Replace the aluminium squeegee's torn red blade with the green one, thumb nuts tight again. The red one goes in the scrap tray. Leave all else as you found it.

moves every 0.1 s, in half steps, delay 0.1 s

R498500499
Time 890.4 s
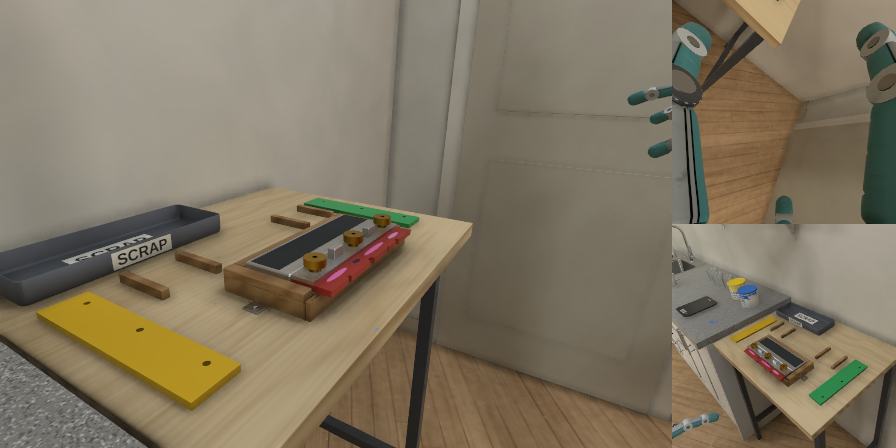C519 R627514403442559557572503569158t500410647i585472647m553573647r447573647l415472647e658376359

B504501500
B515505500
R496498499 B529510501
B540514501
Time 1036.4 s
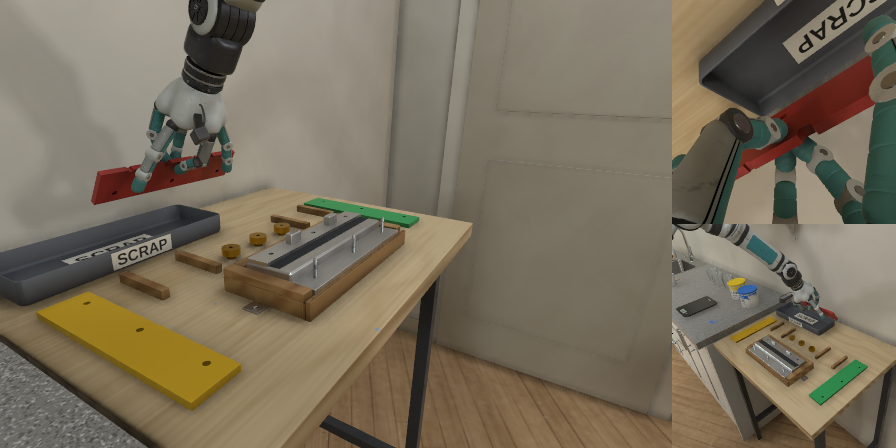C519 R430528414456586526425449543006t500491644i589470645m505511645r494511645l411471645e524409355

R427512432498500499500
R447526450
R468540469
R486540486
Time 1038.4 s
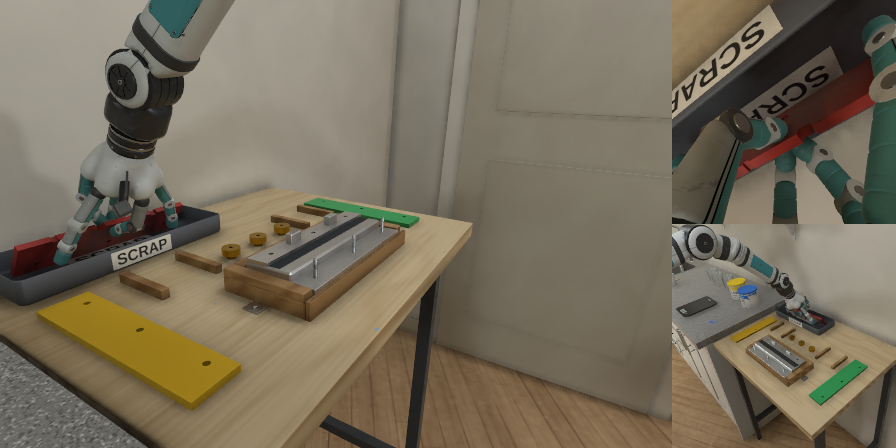C519 R412549398457587525425450543006t500491644i589470645m505511645r494510645l411471645e512432348

Rt500499500m500501500r500501500
hold
Rt500500499m500501499r500500499
Rt500500499r500500499
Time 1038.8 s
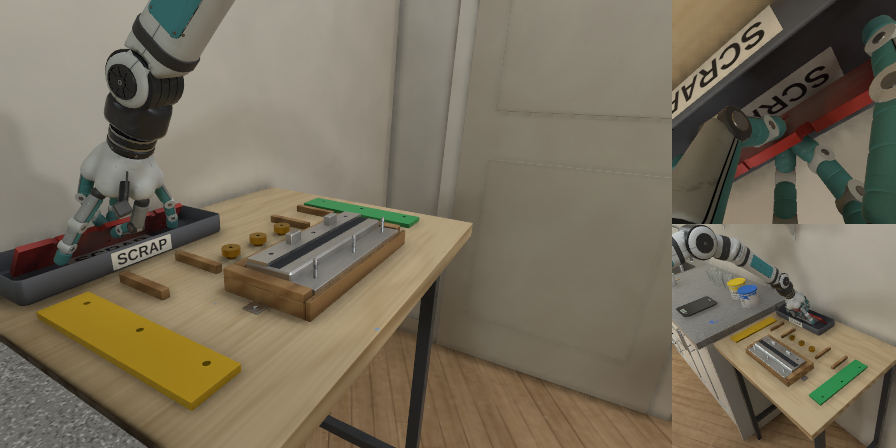C519 R412549398457587525425450543010t500488645i589470645m507512646r493512646l411471645e512432348

Rt500498500m501502500r499502500
Rt500494500i508498496m503503500r497504500l492498496
Rt500492501i513496492m504503501r497504501l487496492
Rt500492501i513496492m503503501r497503501l487496492
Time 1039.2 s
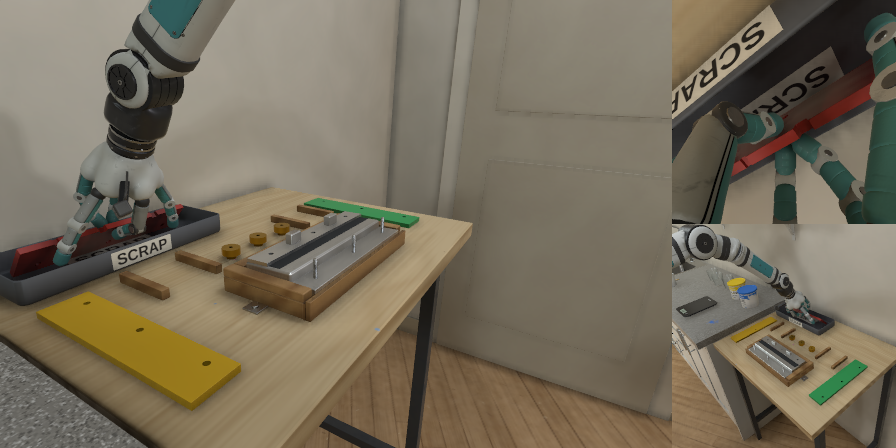C519 R412549398457587525425450543017t500484645i593470643m508514645r491514646l407470643e512432348

Rt500494501i513496491m502502501l487496491
R508492496t500496501i510497493m502501501r498501500l490497493
R514488493t500499501i508498494l492498494
R514480493i506498495r499500500l494498495
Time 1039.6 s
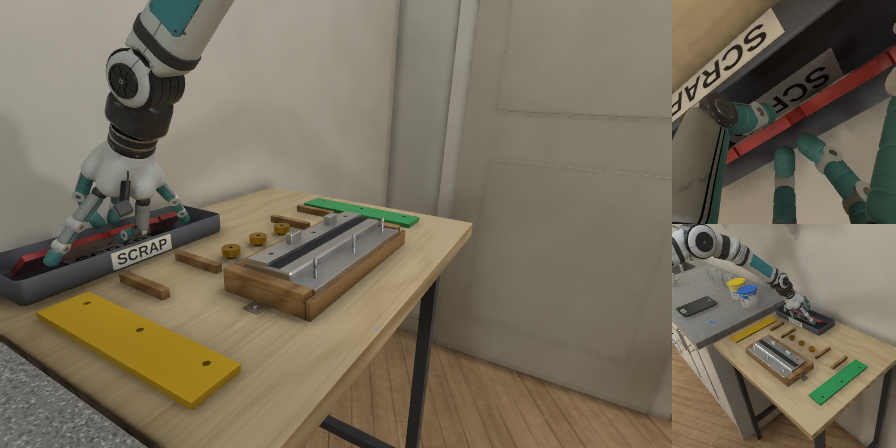C519 R413548397456586525425450543027t500475647i609465633m512516646r489517646l392465633e513430348

R513476494t500502500
R509462497t500503499
R507454497t500503499
R504456498
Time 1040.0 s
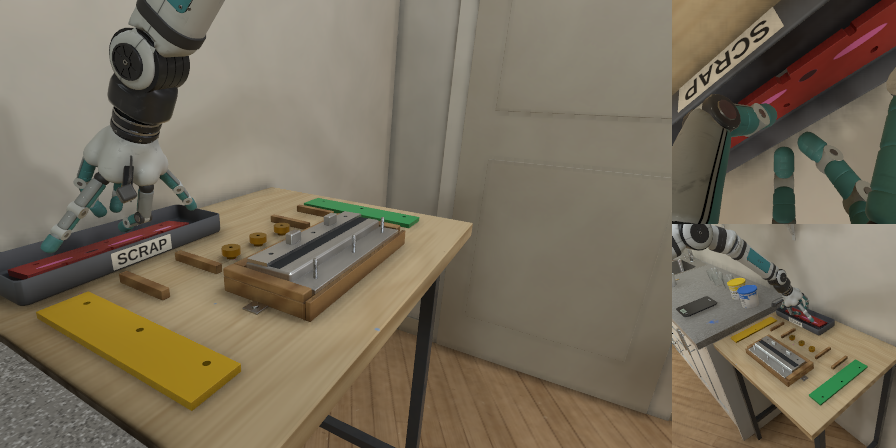C519 R415542396456586525425450543026t500477647i612463630m512516646r488517646l388464630e514424347

R504468498t500502500l499500499
R503482499
hold
hold
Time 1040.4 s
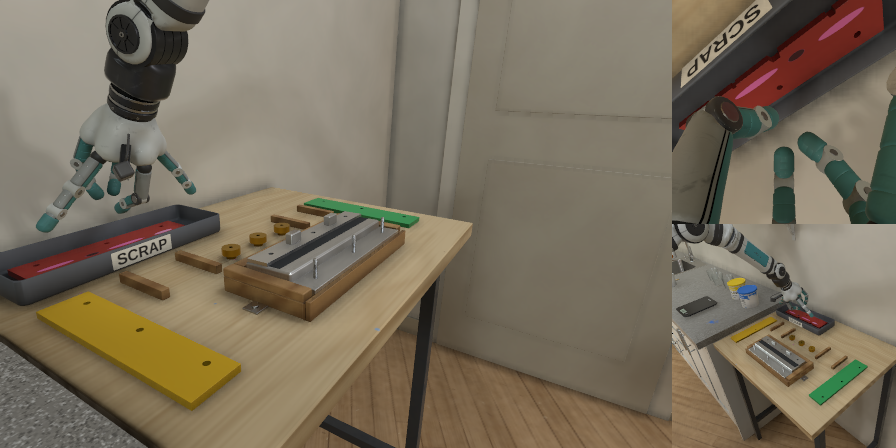C519 R415537396457587525425450543024t500480647i613463629m512516646r488517646l387464629e515419347

R503498499
R506498502t500498500m501502500r499501500
R519496511497506501500t500495500m503505500r497504500
R536492522493514503500t500492500m505507500r495507500
R554488534492522504500t500490500m506509500r494509500
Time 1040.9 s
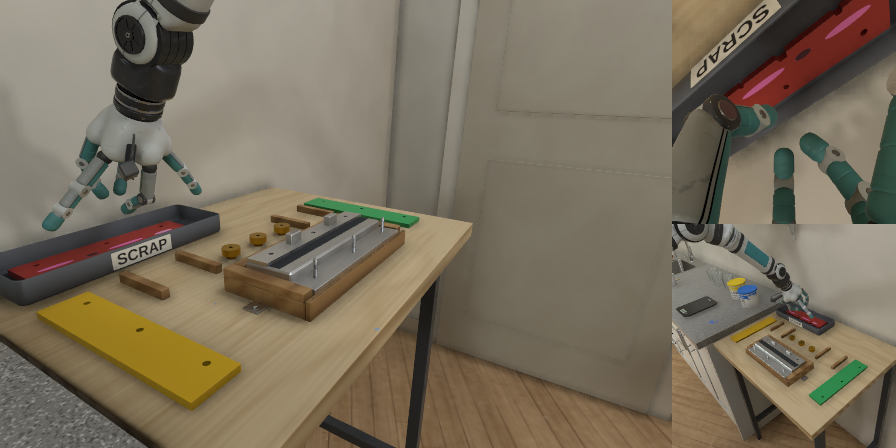C519 R419537398457587525428450548033t500475647i613463629m514520646r486520646l387464629e516417348

R569488544489530505500t500489500m507510500r493510500
R584486554487534506500t500489500m507510500r493510500
R593484559487538506500t500489500m507510500r493510500
R597484560487540506500t500489500m507510500r493510500
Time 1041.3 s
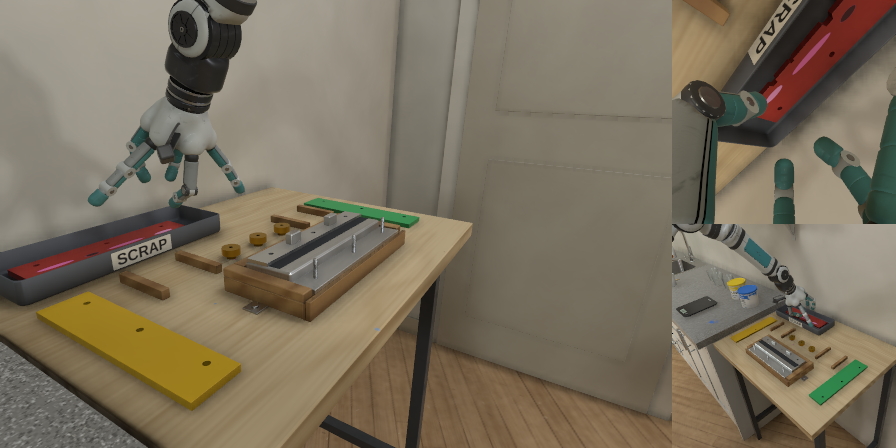C519 R434534408460587527442452566057t500463647i613463629m521530646r479530646l387464629e521410352

R597486560488540507500t500491500m506508500r494508500
R597488560488540507500t500494500
R596490562488540507500
R596496562483540503500
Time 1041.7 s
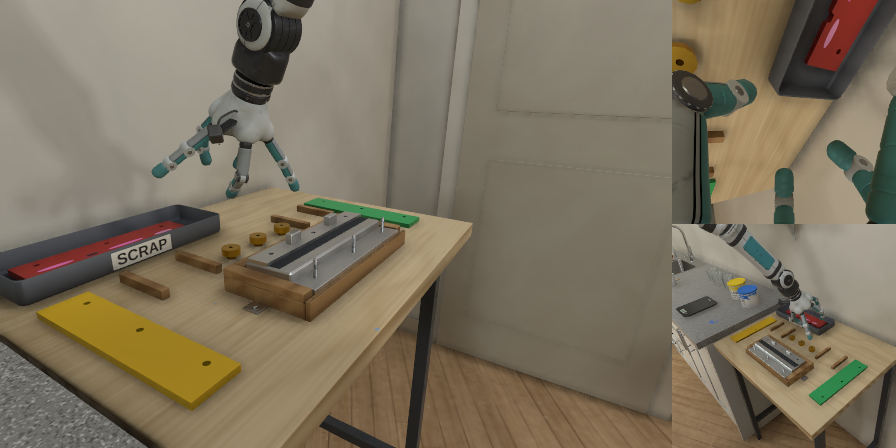C519 R458531423464588531471458586079t500452647i613463629m528539646r472539646l387464629e533401360

R596506562478540500500
R596514562475542498500
R594522561473542494500
R593526559472542491500
